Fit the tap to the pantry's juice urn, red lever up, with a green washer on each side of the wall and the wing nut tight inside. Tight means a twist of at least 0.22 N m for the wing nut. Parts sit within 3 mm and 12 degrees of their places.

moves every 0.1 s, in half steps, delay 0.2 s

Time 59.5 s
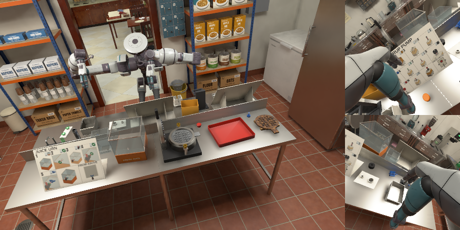C537 R287700660500600501508501400119t521486652i530630654m506630655e219713751 L426719663500600500492500600119t522514652i530370654m506370654e530698724

hold
R500496500 L500496500
R499486502e502498492 L500486500e495512488
R501474502e503490488 L499474502e492516483
R502464501e506484487 L500464500e491508481
R500456500e507478483 L499456502e488498482
R499448502e509474482 L499448502e488488484
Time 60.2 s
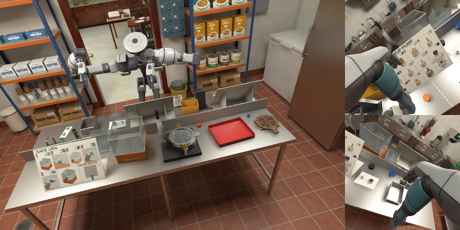C537 R287697660500600501508501400119t521486652i530630654m506630655e220712750 L426716663500600499492501600119t522514652i530370654m506370654e529699723

R499458502e506474487 L500460500e490486489
R500462500e504472493 L500464500498500499500e491484494
R501466498e504472493 L500464500e493482494
R500466500498500499500e504474493 L500466500e493480494
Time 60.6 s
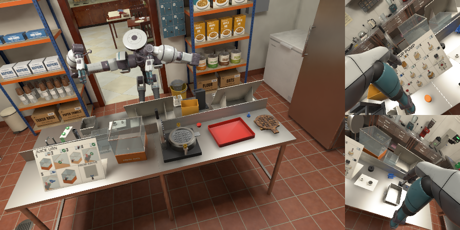C537 R287687661500600500508500400119t521486652i530630654m506630655e221707746 L426707663500600499492501600119t522514652i530370654m506370654e527698720

R500472500e501478498 L500472500e495480497
R500472500e501476498 L500474500e492484498
R500464500e504472493 L500464500e491480495
R500462500e504470493 L500462500e490474497
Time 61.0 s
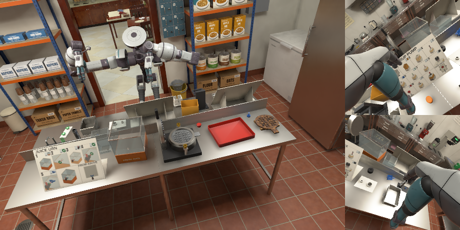C537 R287681660500600500508500400119t521486652i530630654m506630655e222702745 L426701663500600499492501600119t522514652i530370654m506370654e526694719

R500460500e504466493 L500458500e492472498
R499458502e503464495 L500458500e492472498
R499462502e503466495 L500462500e492474498
R500466500e503472495 L500468500e492478498
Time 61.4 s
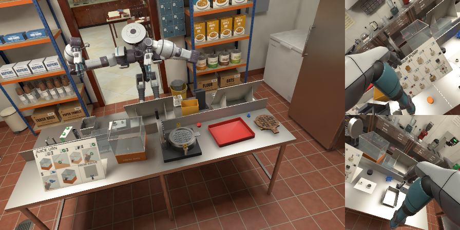C537 R287673660501600500508500400119t521486652i530630654m506630655e223696744 L426693663500600499492501600119t522514652i530370654m506370654e524690719

R500466500e503470497 L500466500e494474500
R500460500e502462499 L500460500e493468502
R500450500e505454497 L499452502e492466500
R500454500e504458499 L499456502e492470500
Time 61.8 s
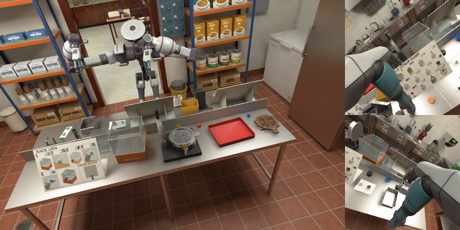C537 R287666661501600500508500400119t521486652i530630654m506630655e224690743 L426685663500600499492501600119t522514652i530370654m506370654e523685718

R502456501e504460499 L500456500e490470499
R500458500e504460501 L501458498e489470501
R500458500e503456503 L499458498e489470501
R499464498e503462505 L498464499e489476501
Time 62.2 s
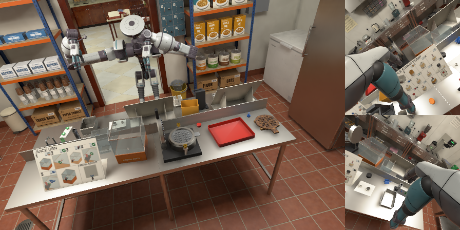C537 R287657661501600500508500400119t521486652i530630654m506630655e224681743 L426676664500600499492501600119t522514652i530370654m506370654e521678719

R499476498e502466507 L500476500e491486504
R501488496502500501500e500476508 L501488498e491498504
R501500496e501490502 L501502496502500499500e492510500
R501504496
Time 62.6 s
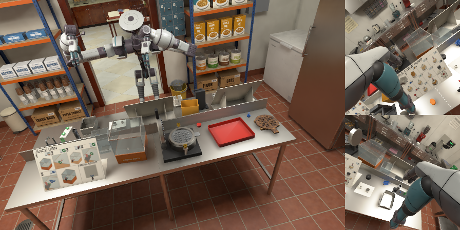C537 R287649660500600500508500400119t521486652i530630654m506630655e225673744 L426669663500600499492501600119t522514652i530370654m506370654e519673719

hold
hold
hold
hold
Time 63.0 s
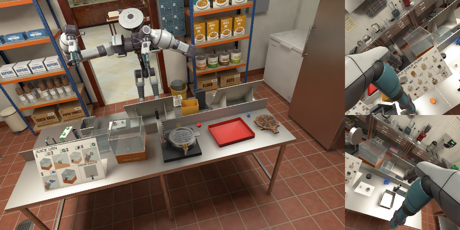C537 R287650660500600501508501400119t521486652i530630654m506630655e225672744 L426670663500600500492500600119t522514652i530370654m506370654e518675719

Li499500500m500503500
Li497500500m500524497
Li494500500m501558479
Li493500499m502567450
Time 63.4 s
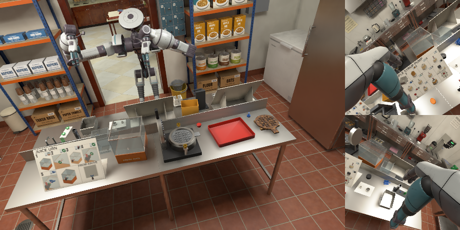C537 R287649660500600501508501400119t521486652i530630654m506630655e225672744 L426669663500600500492500600119t522514652i530370654m506370654e518675719

Lm502546446
L499498502m502517463
hold
Lm500500495
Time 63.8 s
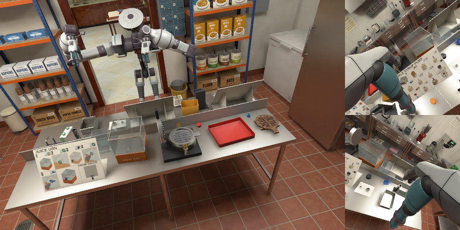C537 R287649660500600501508501400119t521486652i530630654m506630655e225672744 L426669663500600500492500600085t522514652i522374654m508443608e518674719

Lt500499500i500501500m500500498
L492512500502510501500t500496501i500504500e509500506
L482532499504526501500t500493501i500507500e520498518
L475546500506536502500t500491501i500506499e520510518
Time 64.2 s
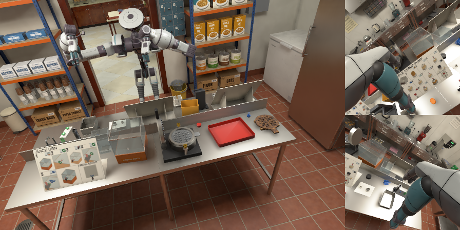C537 R287649660500600501508501400119t521486652i530630654m506630655e225672744 L426669663500600500492500600082t522513652i522376654m508445593e518674719

L475548500508538502500t500490501i500506499e511524511
L475550500508538502500t499490500i499507499
L474548497507540504500t499489500i499509500
L471550499507540504500t500489500i500510500
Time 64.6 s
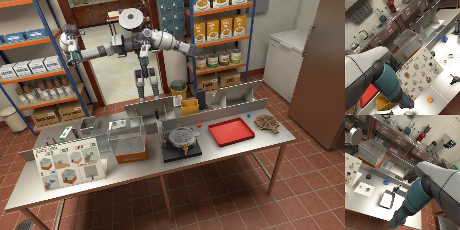C537 R287649660500600501508501400119t521486652i530630654m506630655e225672744 L422675663501600503510497599069t522505653i522385655m509446593e521676721

L471548499508538502500t500490500i500510500
L473548499508538502500t500490500i500511500
L473548499508538502500t500490500i500505500
L473550499508538502500t500491500i500504500
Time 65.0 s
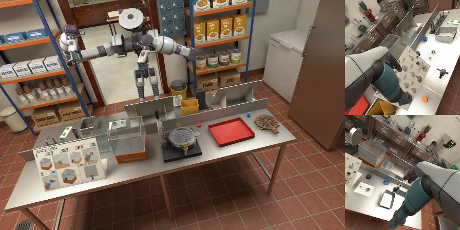C537 R287649660500600501508501400119t521486652i530630654m506630655e225672744 L416687663501600509540492591048t521490653i521398655m509446593e520684721

L471548499508538502500t501496499i501507499m500500499
L471550499508538502500t500502500i500501500m500500501
L473548499508538502500t500501500i499500500m500500501
L473548501508538502500t500494500i500504500m500500499e480526489
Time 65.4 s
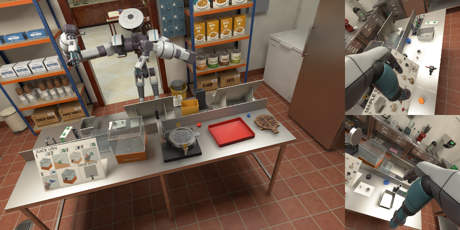C537 R287649660500600501508501400119t521486652i530630654m506630655e225672744 L411697663504599513563487577033t521479653i522406655m509446593e517691720

L471548501508538502500t500499500i499500500m500500499e476524487
L471548499508538502500t500499500i500499500
L471548499508538502500m500500501
L473550501508538500500
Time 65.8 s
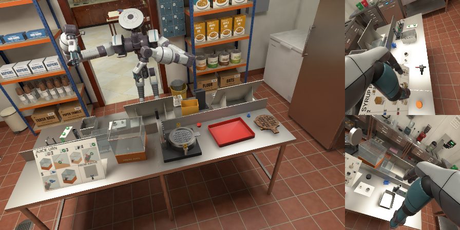C537 R287649660500600501508501400119t521486652i530630654m506630655e225672744 L405706663507598517581484556030t521477653i522408655m509446592e513697717

L473550501508536500500
L471548499508536502500
L471546499508538502500
L473548501508538500500
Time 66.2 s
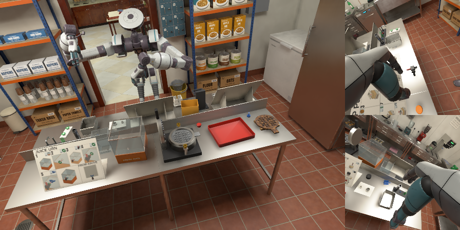C537 R287649660500600501508501400119t521486652i530630654m506630655e225672744 L400716663512597520593482532032t521479653i522406655m509446593e506702714

L471548501508538500500
L471548501506538500500
L471548501506538502500
L473548501508538502500
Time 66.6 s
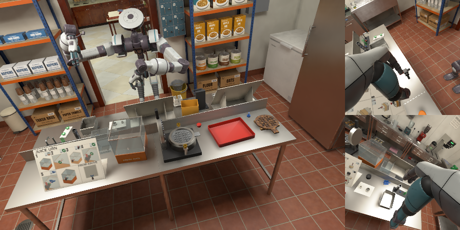C537 R287649660500600501508501400119t521486652i530630654m506630655e225672744 L394726663516596522598482505032t521479653i522406655m509446593e497708710

L471548501508538500500e450512478
L471548501508538500500
L471548501506538500500
L471550501506538500500
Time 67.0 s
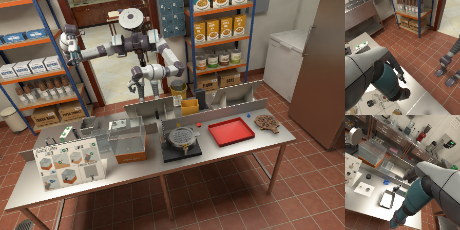C537 R287649660500600501508501400119t521486652i530630654m506630655e225672744 L389736663521595522596484477032t521479653i522406655m509446593e487712706

L471548501506538500500
L473546501508538500500e445498481
L472548503508538502500e450482476
L473546501506538502500e453472475
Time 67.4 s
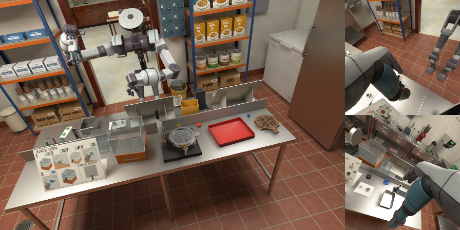C537 R287649660500600501508501400119t521486652i530630654m506630655e225672744 L383746663527594520586486452032t521479653i522406655m509446593e476715702

L470550502506538500500e448474476
L471546501506538500500e444472477
L473548501506538500500e439474480
L473546501506538502500e439474482
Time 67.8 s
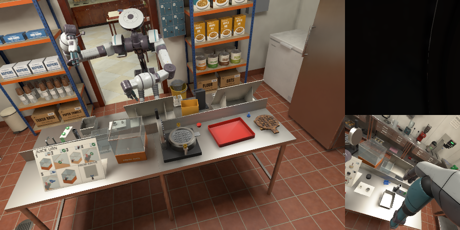C537 R287649660500600501508501400119t521486652i530630654m506630655e225672744 L378756663531594517570490429032t521479653i522406655m509446593e465710697

L472548503508538502500e434476484
L472548503508538502500e431478486
L473548501506538500500e427478487
L471546501506538500500e425490492
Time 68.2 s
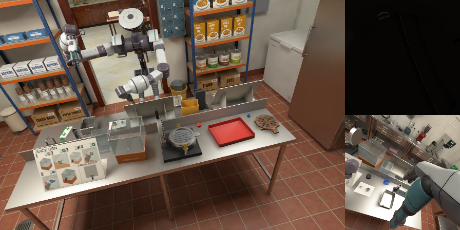C537 R287649660500600501508501400119t521486652i530630654m506630655e225672744 L372766664534593513549495413032t521479653i522406655m509446593e453705693

L471546501506538502500e426496497
L479534501504528501500e446496500
hold
hold
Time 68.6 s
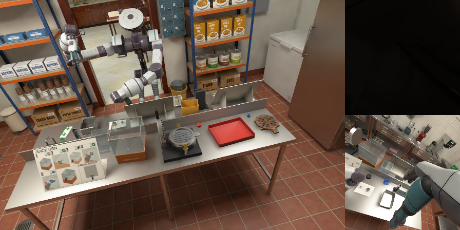C537 R287649660500600501508501400119t521486652i530630654m506630655e225672744 L367775664537593509524500403032t521479653i522406655m509446593e438703691

hold
R502500501
Le499492498
Le496470493
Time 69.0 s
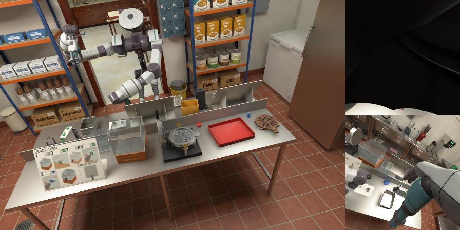C537 R287649660500600501508501400119t521486652i530630654m506630655e225672744 L366777663537593507518500402032t521479653i522406655m509446593e434703691

Le490448489
Le485438488
Le482436491
Le479438492
